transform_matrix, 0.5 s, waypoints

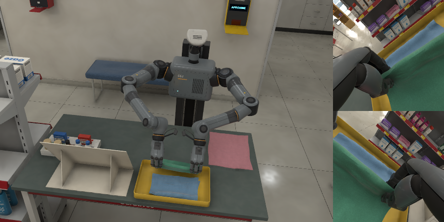R 693 -92 89, 0 0 -100, 100 7 0, 0, tips 16 35 123, 24 49 124, 6 49 125, -13 48 120. L 684 89 87, -2 -1 -100, -100 -5 2, 0, tips 17 -45 120, 24 -58 124, 6 -56 124, -13 -52 121. Base. Camera 1846 94 1200, -83 -12 -55, -17 98 4
right matrix: -0.066 0.998 -0.004 0.693 0.998 0.066 -0.002 -0.092 -0.002 -0.004 -1.000 0.089; gripper: 0.000; thumb: 0.016 0.035 0.123; index: 0.024 0.049 0.124; middle: 0.006 0.049 0.125; ring: -0.013 0.048 0.120
left matrix: 0.052 -0.999 -0.016 0.684 -0.999 -0.051 -0.011 0.089 0.010 0.016 -1.000 0.087; gripper: 0.000; thumb: 0.017 -0.045 0.120; index: 0.024 -0.058 0.124; middle: 0.006 -0.056 0.124; ring: -0.013 -0.052 0.121
base: 0.000 0.000 0.000

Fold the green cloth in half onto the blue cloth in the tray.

right matrix: -0.065 0.998 0.001 0.735 0.998 0.065 -0.001 -0.089 -0.001 0.000 -1.000 0.060; thumb: 0.021 0.067 0.108; index: 0.023 0.031 0.115; middle: 0.006 0.038 0.120; ring: -0.013 0.048 0.121
left matrix: 0.052 -0.999 -0.012 0.725 -0.999 -0.052 -0.011 0.092 0.011 0.012 -1.000 0.057; thumb: 0.021 -0.066 0.109; index: 0.024 -0.041 0.117; middle: 0.006 -0.049 0.120; ring: -0.013 -0.053 0.121
